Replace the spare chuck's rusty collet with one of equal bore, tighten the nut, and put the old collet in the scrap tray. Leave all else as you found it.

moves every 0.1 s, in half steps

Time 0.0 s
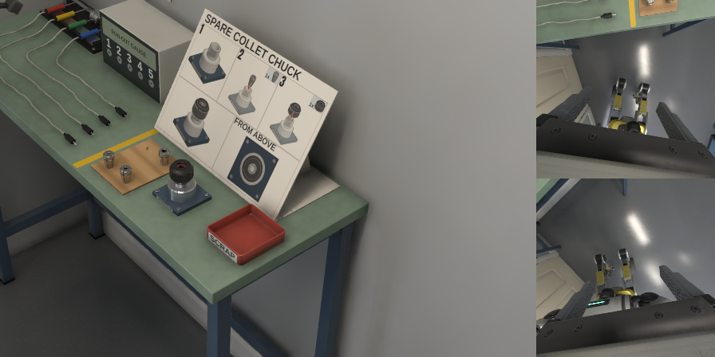C539 R377739539500600500536500407110e355719480 L370742617500600500536500407110e305714633

hold
B504500503
B514500510
B529501521
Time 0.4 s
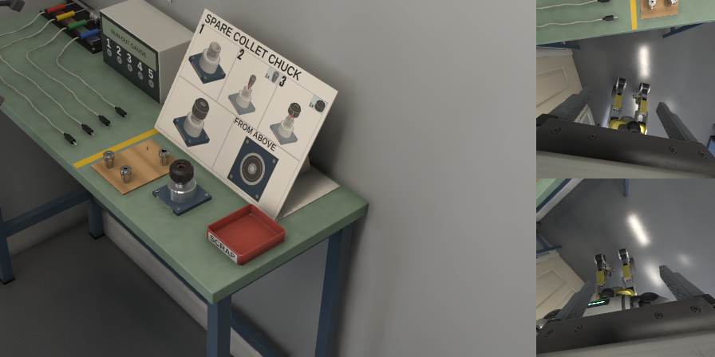C539 R380739542500600500538500407110e358719482 L372742620500600500538500407110e306714634

B542501530
B553502537
B559502542
R502500502 L500500502 B561502544
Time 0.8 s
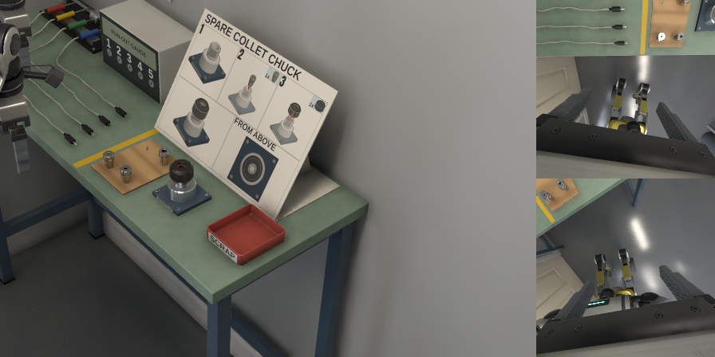C539 R400739559500600500547500412110e384719497 L384742636500600500547500412110e317714643

B560502544
B555502540
B547502534
B536501526
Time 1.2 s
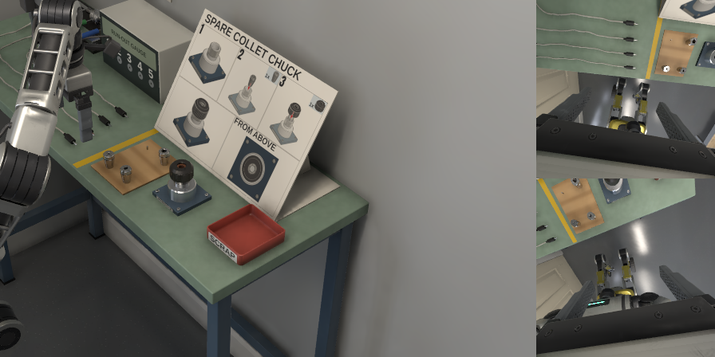C539 R422739584500600500558500418110e412719519 L396742658500600500558500418110e328714656

B522501516
L499498497
hold
hold
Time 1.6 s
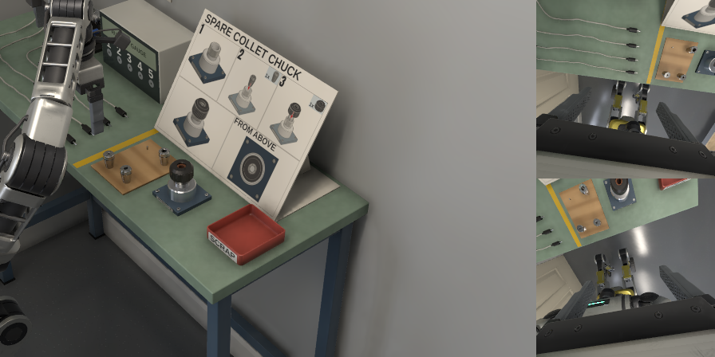C539 R424739587500600500559500420110e418719525 L397742661500600500559500420110e330714659

hold
L502502501
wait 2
R500500500500504500500
R504502502500520500500
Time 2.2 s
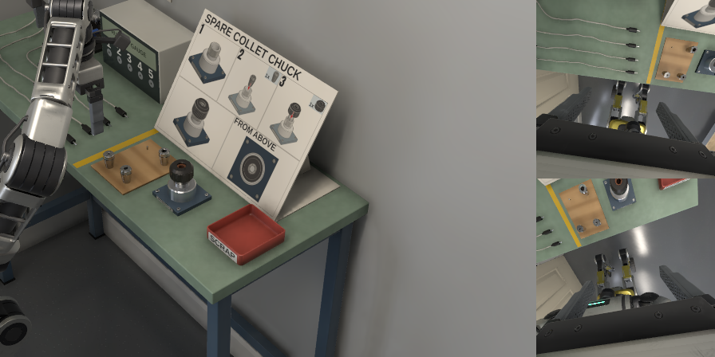C539 R424739587500600500558500419110e418719524 L397742661500600500559500420110e330714659

R506504502500540500500e506502502
R510508506500564500500e516508504
R514512508500584500500e509504504
R518514510500592500500e505502504
